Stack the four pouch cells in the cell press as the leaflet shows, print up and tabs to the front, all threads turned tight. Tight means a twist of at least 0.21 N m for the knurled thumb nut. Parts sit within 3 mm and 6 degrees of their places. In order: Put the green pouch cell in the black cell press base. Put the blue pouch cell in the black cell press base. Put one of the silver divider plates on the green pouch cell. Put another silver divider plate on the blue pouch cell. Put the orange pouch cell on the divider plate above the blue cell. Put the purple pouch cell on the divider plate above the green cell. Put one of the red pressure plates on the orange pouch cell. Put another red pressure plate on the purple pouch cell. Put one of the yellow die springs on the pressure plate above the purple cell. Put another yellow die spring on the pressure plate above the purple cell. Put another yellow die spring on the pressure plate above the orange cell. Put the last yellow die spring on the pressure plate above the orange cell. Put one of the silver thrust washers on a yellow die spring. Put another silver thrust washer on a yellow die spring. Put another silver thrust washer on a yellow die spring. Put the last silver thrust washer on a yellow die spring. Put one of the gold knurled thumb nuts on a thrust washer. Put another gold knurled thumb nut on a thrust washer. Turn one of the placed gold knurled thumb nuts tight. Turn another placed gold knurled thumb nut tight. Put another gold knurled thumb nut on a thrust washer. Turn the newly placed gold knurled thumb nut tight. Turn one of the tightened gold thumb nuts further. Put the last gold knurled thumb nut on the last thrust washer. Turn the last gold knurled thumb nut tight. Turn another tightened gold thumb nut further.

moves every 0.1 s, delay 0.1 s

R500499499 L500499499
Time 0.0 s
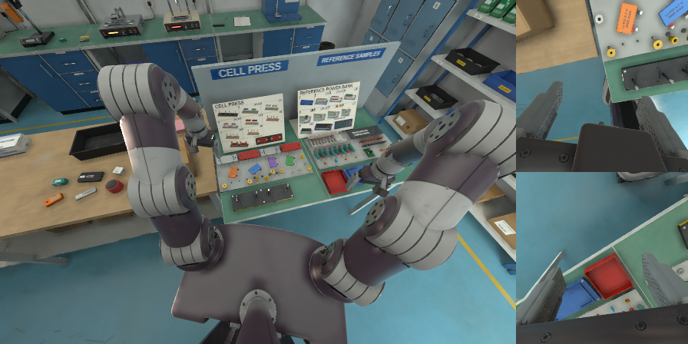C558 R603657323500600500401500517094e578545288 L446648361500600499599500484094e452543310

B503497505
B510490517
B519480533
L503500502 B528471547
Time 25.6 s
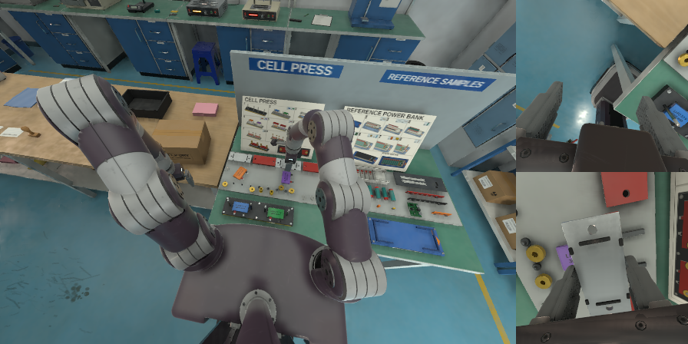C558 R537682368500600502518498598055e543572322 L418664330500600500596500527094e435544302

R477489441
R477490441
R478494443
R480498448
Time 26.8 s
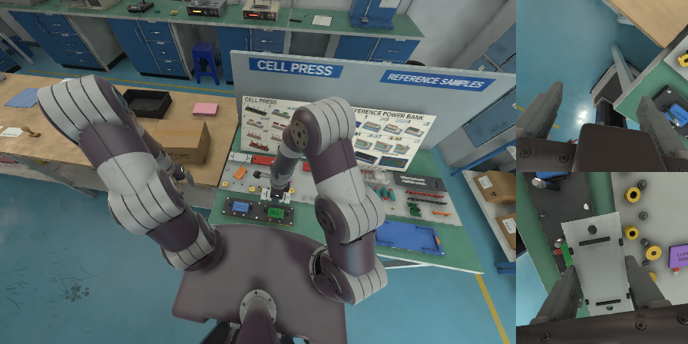C558 R519678325500600500517500599055e528554304 L418664330500600500596500527094e435544302

R504502476499501500500e496498497
R504503476
R503503480
R502503486
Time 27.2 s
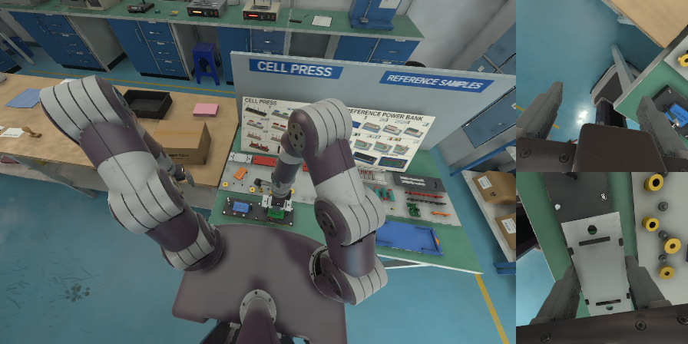C558 R520680316500600500518500598055e527554304 L418665330500600500596500527094e435544303

R502503492
R501503497
hold
hold
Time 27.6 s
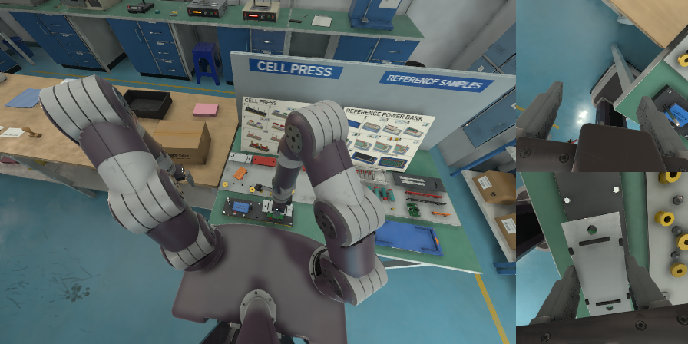C558 R521682312500600499518501598055e526556304 L418665330500600500596500527094e435545303

hold
hold
R501501499
R501504499500500499500
R501505500e499506499 Le500500501
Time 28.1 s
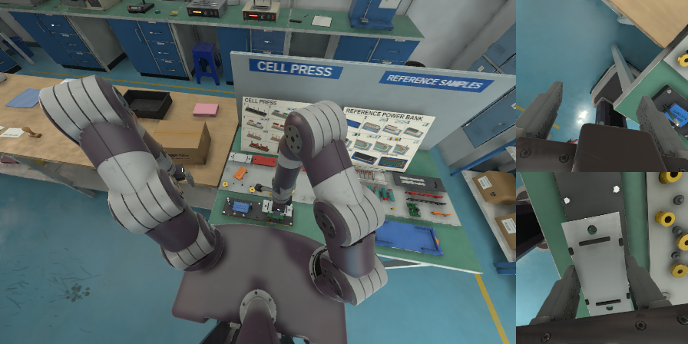C558 R521682312500600499518501598055e525556304 L418665330500600500596500527094e435544303

R501504500
R501504499
R501504498
R501504498
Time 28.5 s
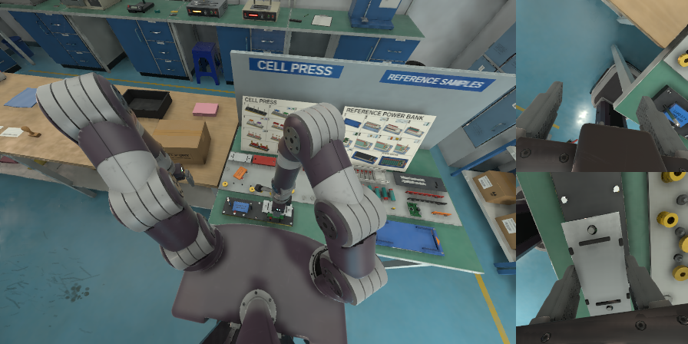C558 R521684313501600499518501598055e525558305 L418664330500600500596500527094e435544303

R501504499
R500504500
R501504499
R501504498
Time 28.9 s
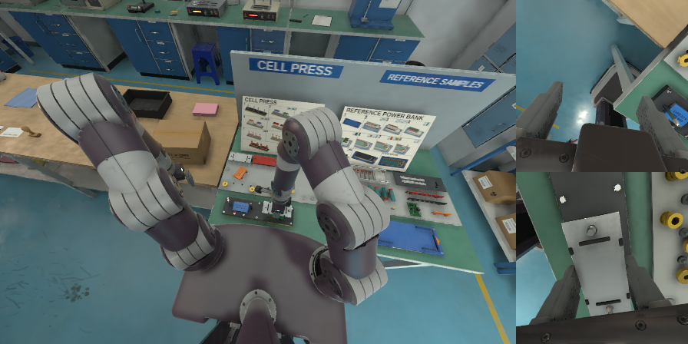C558 R521686313501600499518501598055e525560305 L418664330500600500596500527094e435544303

R501505498
R500504499
R501504499
R501504500
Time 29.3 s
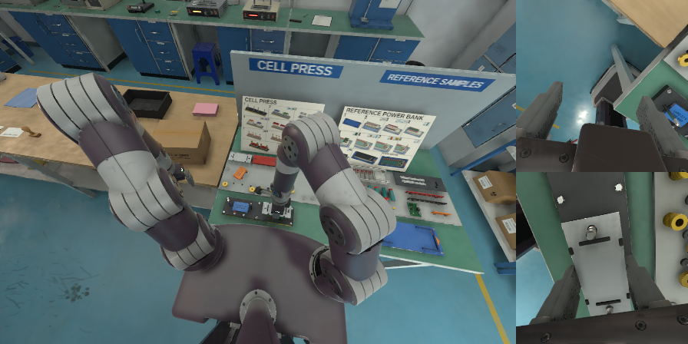C558 R521689312501600499518501598055e525562304 L418664330500600500596500527094e435544303

R501505499
R501504499
R501504499
R501504499
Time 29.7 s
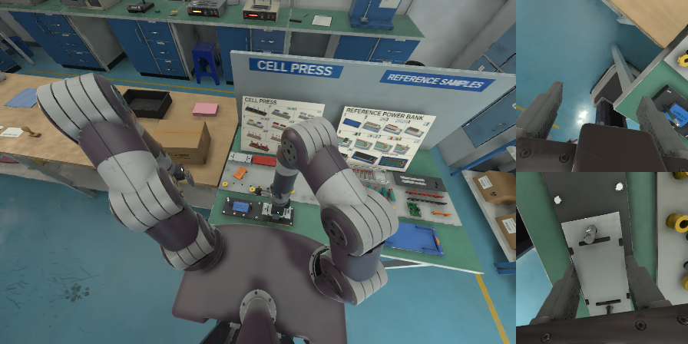C558 R521691313501600499518501598055e525565304 L418664330500600500596500527094e435544303

R500504499
R500504499
R501504499
R501504499
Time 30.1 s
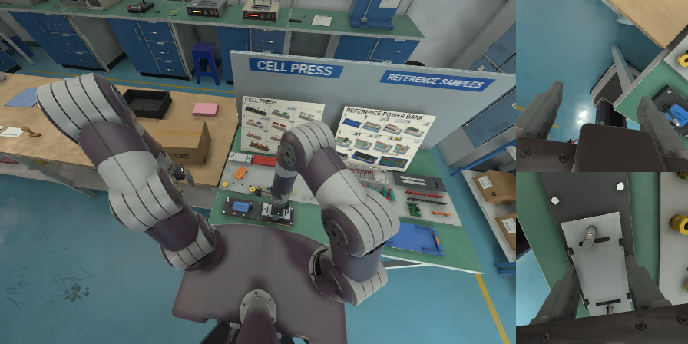C558 R521694312501600499518501598055e525567304 L418664330500600500596500527094e435544303

R501504499
R501504499
R501505499
R500504499
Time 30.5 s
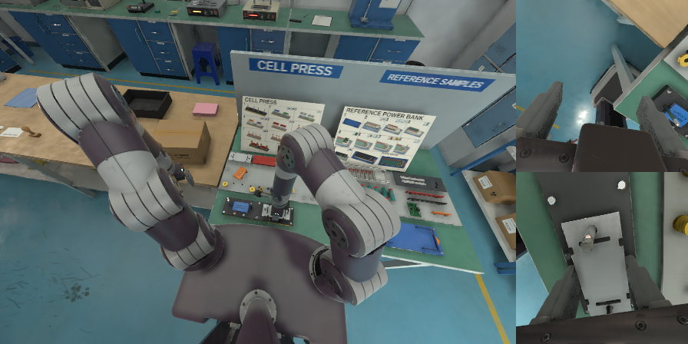C558 R521696312501600499518501598055e525570304 L418664330500600500596500527094e435544303

R500504499
R501502499
hold
R501499499
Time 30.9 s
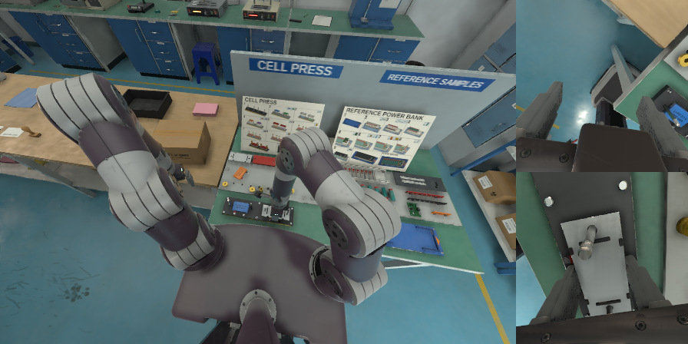C558 R521698313501600499518500598055e525571304 L418664330500600500596500527094e435544303

hold
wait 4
R501500499500500500512
hold
hold
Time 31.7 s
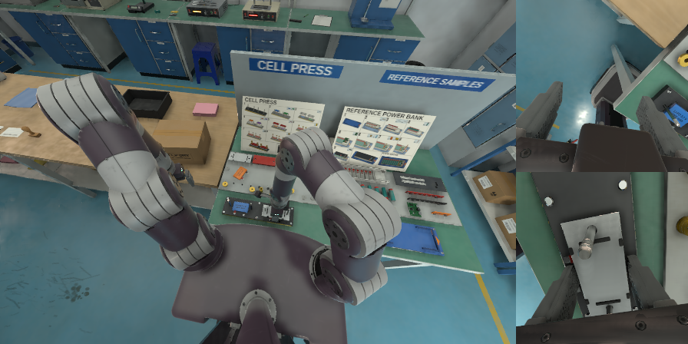C558 R521698313501600499518501598067e525571304 L418664330500600500596500527094e435544303

hold
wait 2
R500486499 L510504509500506500474
R500471499 L520509521500513500500
R501459500e502460496 L529513532500522500500e506506513
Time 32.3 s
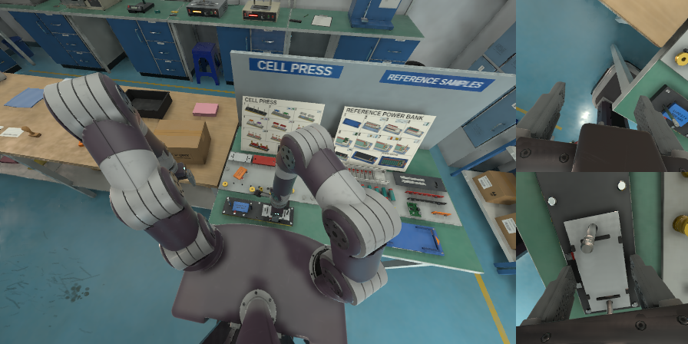C558 R521694313501600500518500598067e525569304 L421666333500600500598500521073e436544305

R504452499500499500500 L536516539500530500500
R518456495500498500500 L539517543501538500500
R533465492500497500500 L540517544501543500500
R547473490499496500500 L540517543501546500500
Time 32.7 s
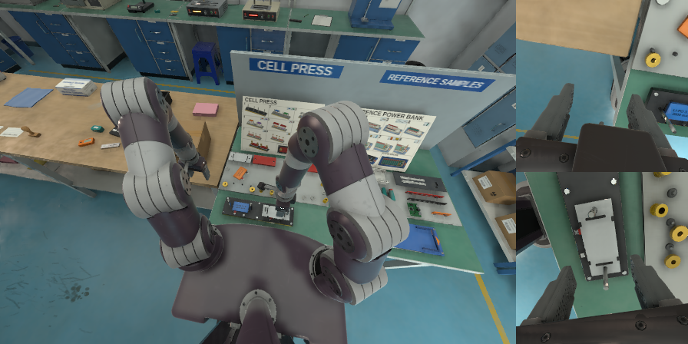C558 R526675312501600500516500599067e530552298 L435673350500600499596500473068e443552317

R556478489499494500500 L540516543501547499500
R560479488500492500500e543484474 L540516544501548499500e523524529
R560480488500491499500e540485470 L540517543501547499500
R561481487500491498500e534489469 L540518543502545499500e513517515
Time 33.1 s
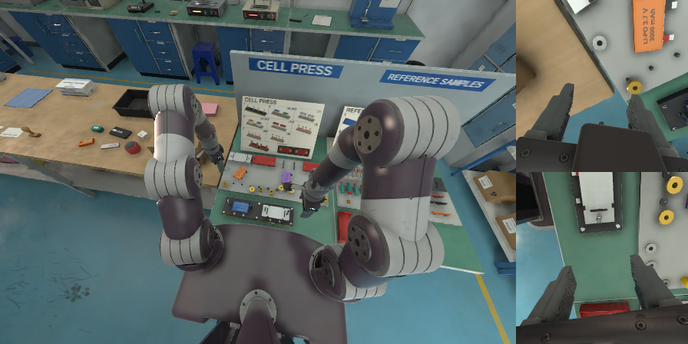C558 R549665307499600501506499600067e548542289 L452681369500600499555499417068e453562330

R561483487499492498500e529491474 L539518544502543499500
R558492487499493498500e528497486 L537519542501537500500
R553502489499494498500 L533519538501530500500
R541508491499496498500 L526516529502521500500
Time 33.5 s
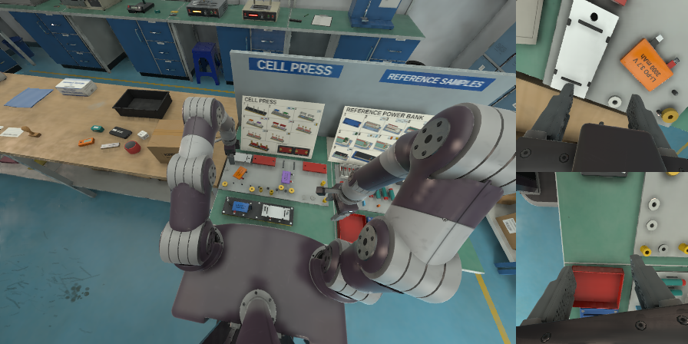C558 R573660303499600501494499600067e562538279 L468689387500600499499499400068e463577340

R528508493499498499500 L517511519502512499500
R514505495 L508505509501505499500
R504501497500499498500 L502501503
hold
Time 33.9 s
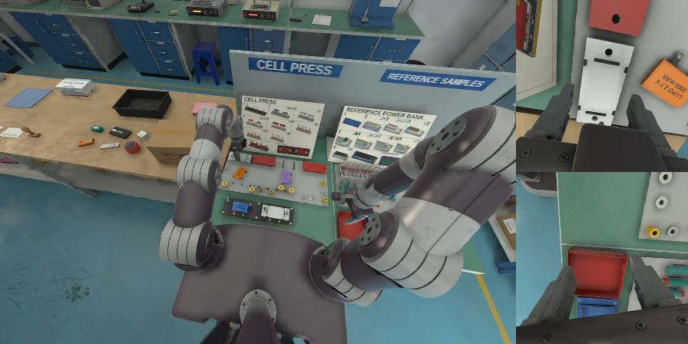C558 R583663301499600500491500600067e570541280 L474693394500600499483499401068e467588343

hold
hold
hold
L500505500501501500500
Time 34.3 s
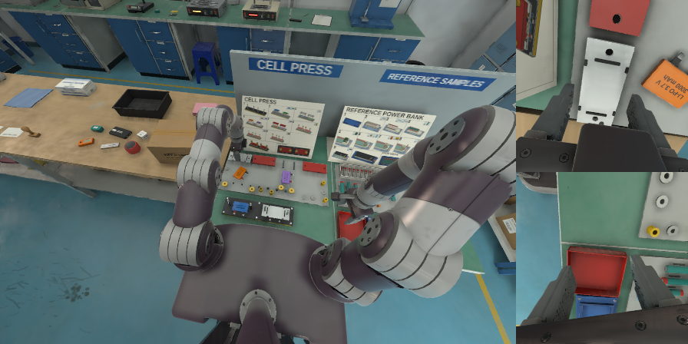C558 R583663301500600500490500600067e570541280 L474693394500600500483500401068e467588343

L500510500
L500513500
L500513499
L500509499
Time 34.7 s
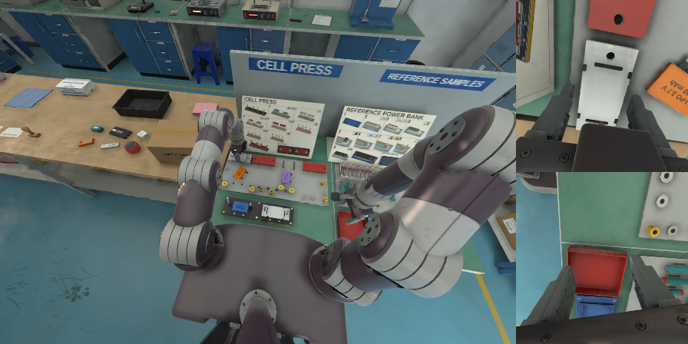C558 R583663301500600500491500600067e570541280 L474698394500600500482500402068e468591344

L500505499
hold
hold
L499499499500500500483
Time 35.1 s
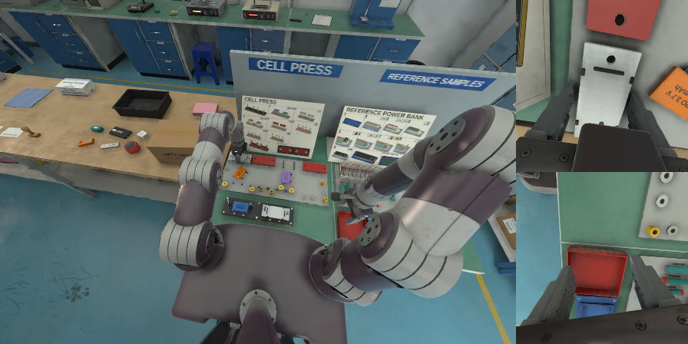C558 R583663301500600500491500600067e570541280 L475700394500600500482500402068e468594345

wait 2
L500499500
hold
L500499499501500500493
L500499499501500500504
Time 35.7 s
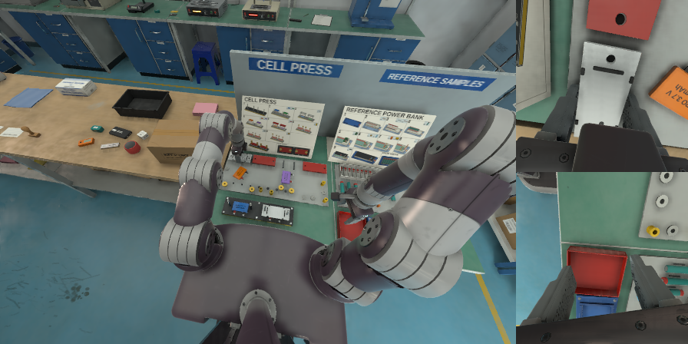C558 R583663301500600500491500600067e570541280 L474701394500600500482500402055e468594345

hold
hold
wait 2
L500487499
L500475497
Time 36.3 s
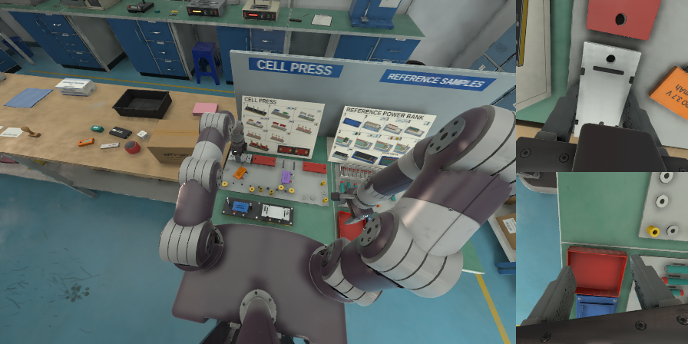C558 R583663301500600500491500600067e570541280 L474700394500600501482501402055e468593344

L500465489
L500461477499500500500
L502467460
L503477445
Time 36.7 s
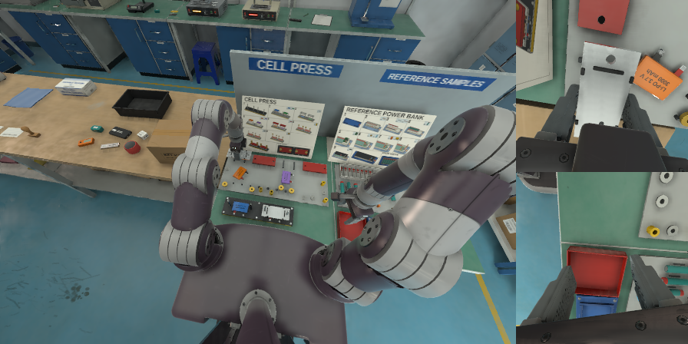C558 R583663301500600500491500600067e570541280 L475685388500600502483502402055e468579340

L503484438
L502487436
L502490436
L502491436
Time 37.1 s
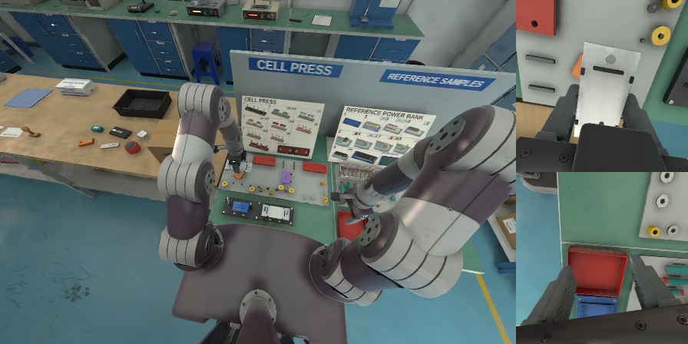C558 R583663301500600500491500600067e570541280 L476679362500600502483502402055e469561329

L503494439
L502498444
L501501456
L501502470
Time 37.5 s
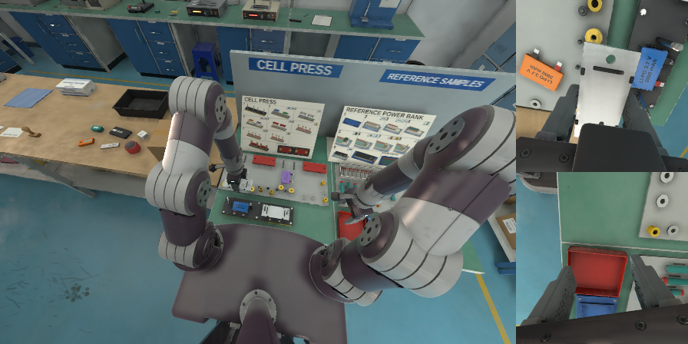C558 R583663301500600500491500600067e570541280 L477677338500600501483501402055e471552319

L500502484
hold
hold
hold
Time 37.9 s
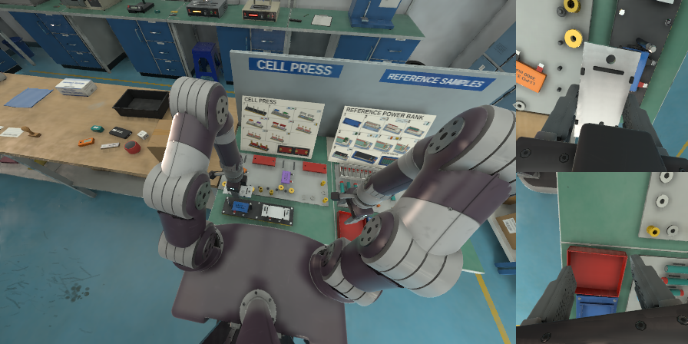C558 R583663301500600500491500600067e570541280 L477678332500600500482500402055e472552317

L500499498
hold
L500499494
L501500487
L502502480
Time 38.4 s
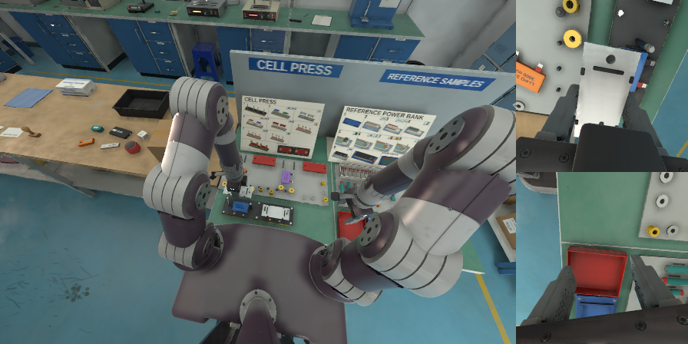C558 R583663301500600500491500600067e570541280 L477678331500600500483500402055e473552316

L503503476499500500500e507501499
Re499501498 L503504479e509502504
L502504485
L500504490
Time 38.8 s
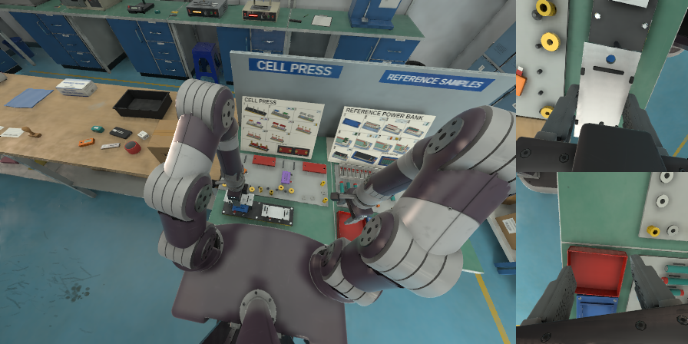C558 R583664301500600500491500600067e570541280 L479680323500600500483500402055e476553316

L499503495
L499502498
hold
hold
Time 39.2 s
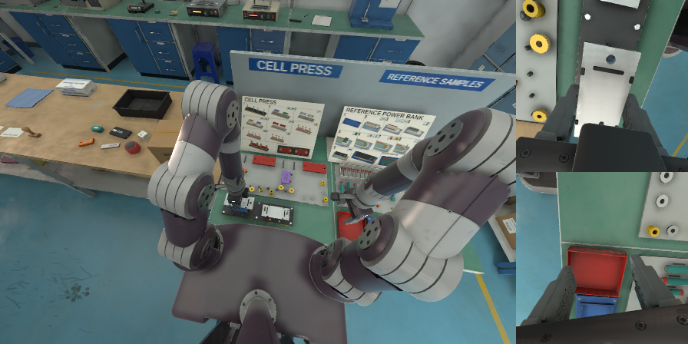C558 R583664301500600500491500600067e569541280 L479681320500600499483499402055e477554317

L500499499
hold
L499500499
L499503499
L500505499
L500504499
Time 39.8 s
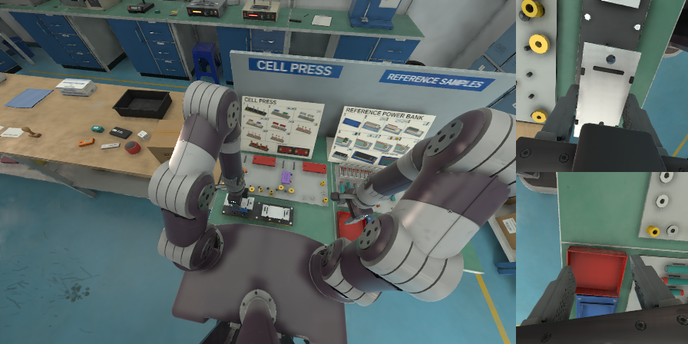C558 R583664301500600500491500600067e569541280 L479682320500600499483499402055e477555318

L499504499
L499505499
L500505499
L500504499
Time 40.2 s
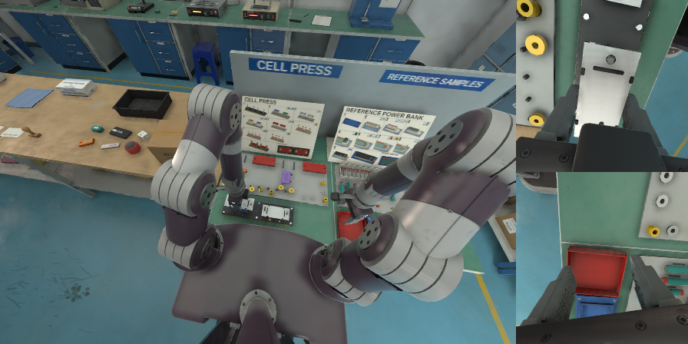C558 R583664301500600500491500600067e569541280 L479685320500600499483499402055e478557320

L499504499
L499504499
L500504499
L500505499
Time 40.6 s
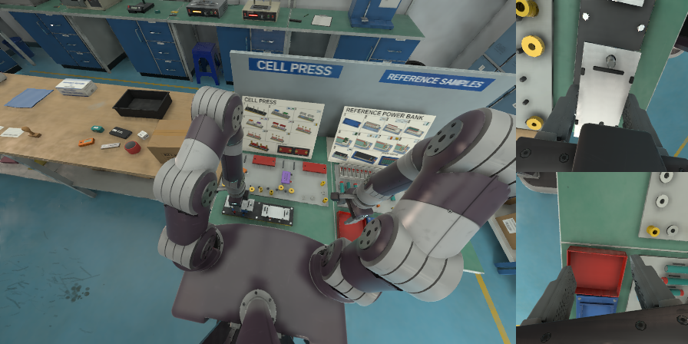C558 R583664301500600500491500600067e569541280 L479687320500600499483499402055e479559321

L500505499
L500504499
L500504500
L500505500
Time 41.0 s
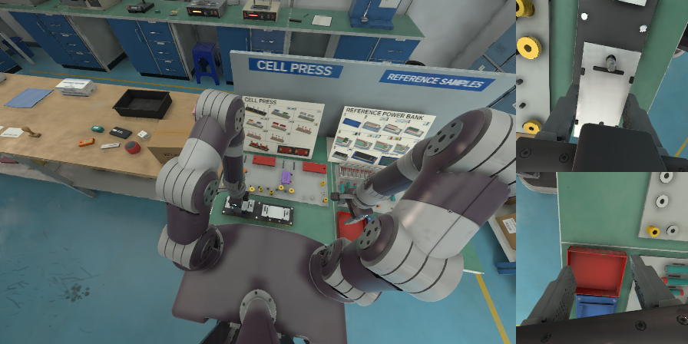C558 R583664301500600500491500600067e570541280 L479690320500600499483499402055e480562323

L500505499
L500504499
L500504499
L500504499
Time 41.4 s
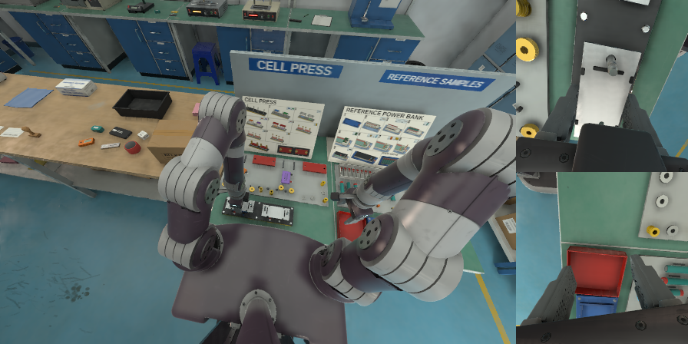C558 R583664301500600500491500600067e570541280 L479692320500600499483499402055e480565324

L500505499
L500505499
L500504499
L500504499
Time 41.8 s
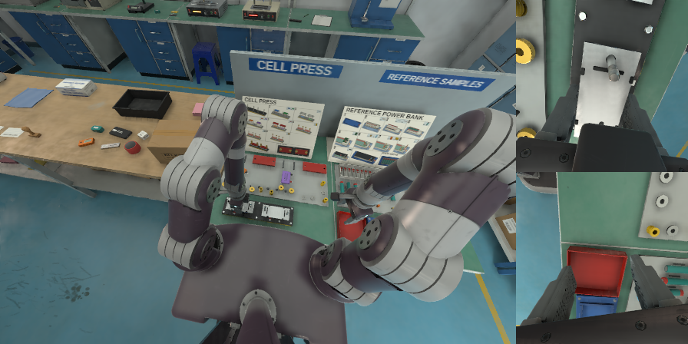C558 R583664301500600500491500600067e570541280 L479695320500600499483499402055e481567326

L500505499
L500505499
L500504499
L500504499
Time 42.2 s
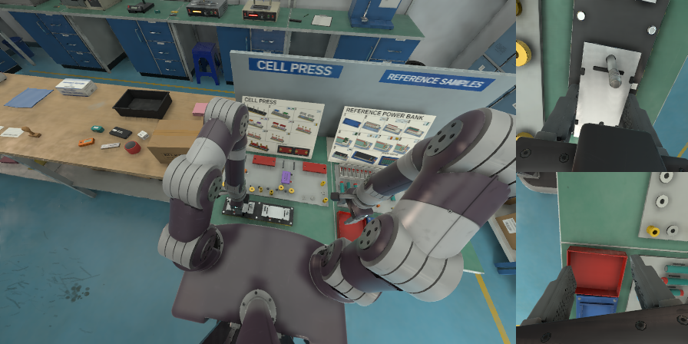C558 R583664301500600500491500600067e570541280 L479697320500600499483499402055e481570327

L500503499
hold
L500499499
hold
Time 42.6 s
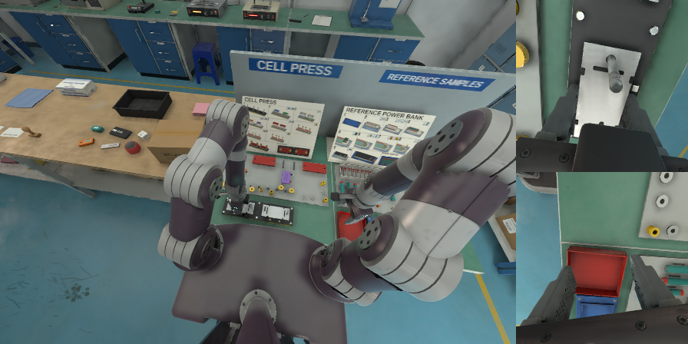C558 R583664301500600500491500600067e570541280 L479698320500600500483500402055e482571328

hold
hold
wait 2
L500500499500500500512
hold
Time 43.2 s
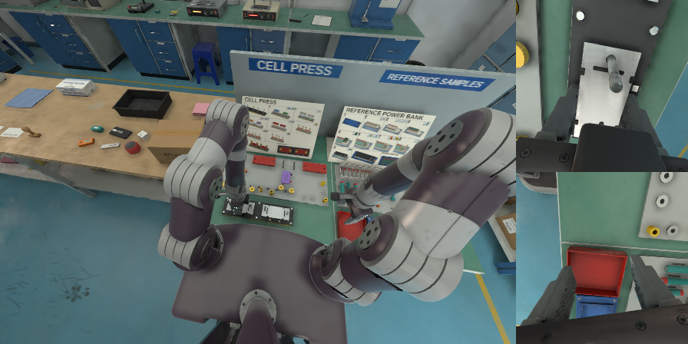C558 R583664301500600500491500600067e570541280 L479698320500600499483499402055e482571328

hold
L499499499
hold
hold
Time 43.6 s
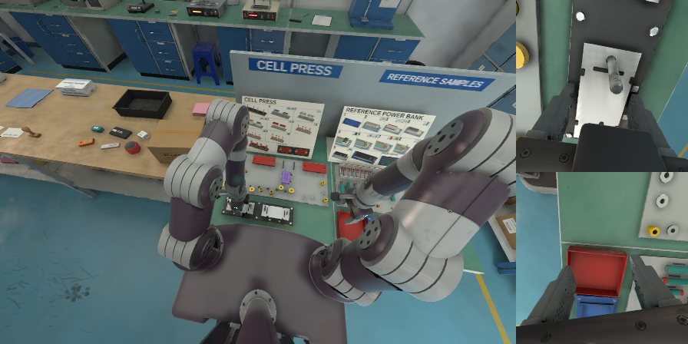C558 R583664301500600500491500600067e569541280 L479698320500600499483499402067e481571328

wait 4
L499500499
hold
L499499499
hold
L499494499
L499483499
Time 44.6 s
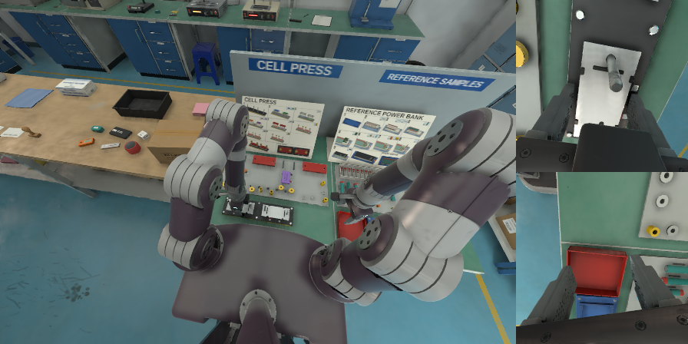C558 R583664301500600500491500600067e569541280 L478698320500600499483499402067e481571328

L499469499
L499455499
L499453505500497500491
L498468521500490500500
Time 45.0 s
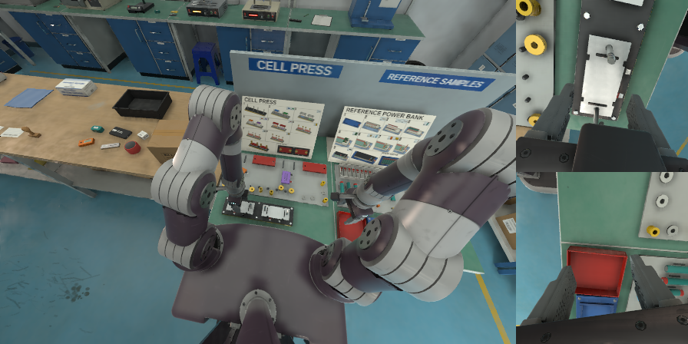C558 R583664301500600500491500600067e569541280 L478683320500600500483500401067e478558320

L497485538500480500500
L496503550499468499500
L495515556500459500500
L495522556500454500500
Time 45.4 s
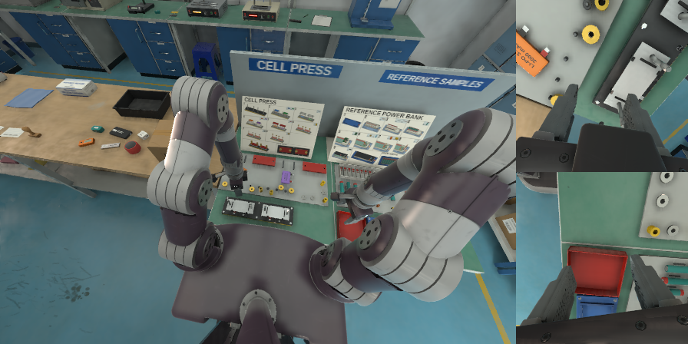C558 R583664301500600500491500600067e569541280 L477679338501600499520499402058e472553319

L496524554501454500500
L496524551501459500500
L496522545501466500500
L497517535502477500500
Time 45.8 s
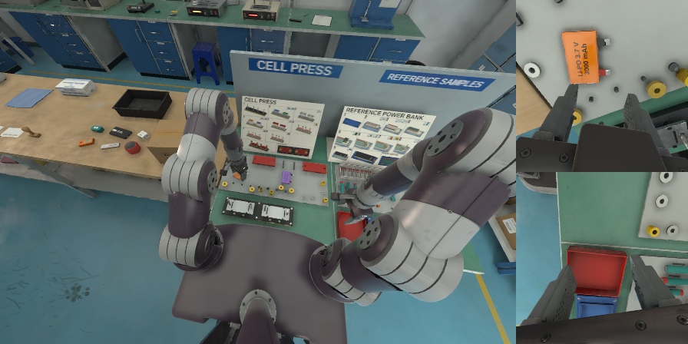C558 R583664301500600500491500600067e569541279 L476690361500600499575499434058e470566332

L498511523502487500500
L499505510
hold
hold
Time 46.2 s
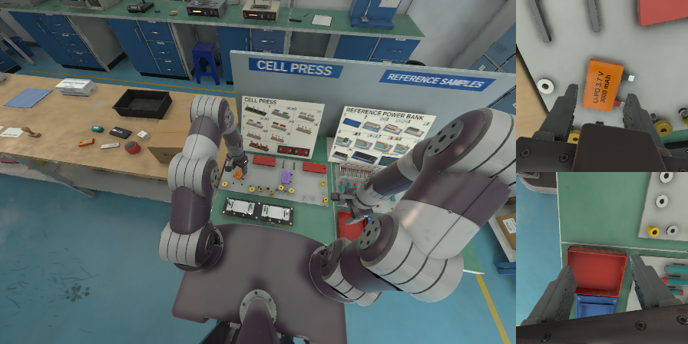C558 R583664301500600500491500600067e569541279 L475694369500600500585500448058e469574337

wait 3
L500499500
hold
hold
L500506500
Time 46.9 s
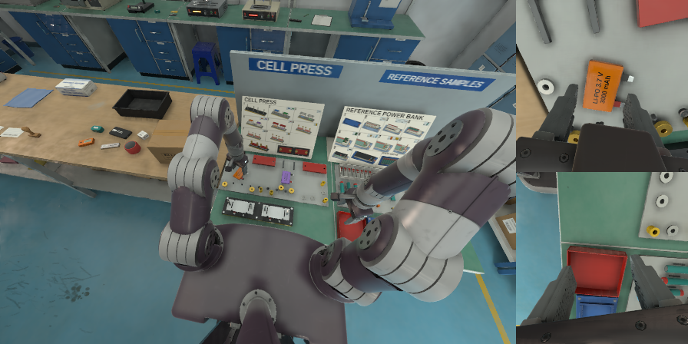C558 R583664301500600500491500600067e569541279 L475694369500600500585500448058e469574337

L500513501
L500516501
L499514500500500501500
L499510499
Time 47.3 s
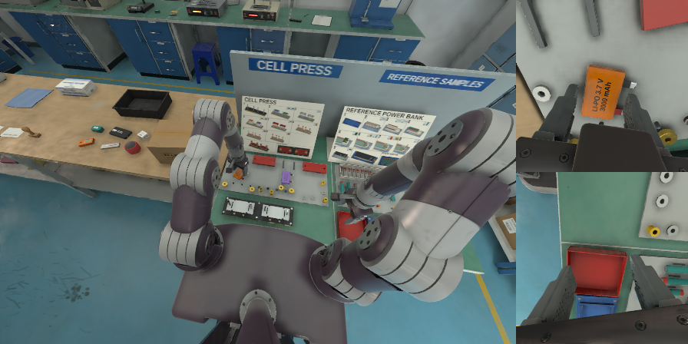C558 R583664301500600500491500600067e569541279 L476699370500600500585500448058e470579339

L500506499500500500500
hold
L500501499500500500485
hold
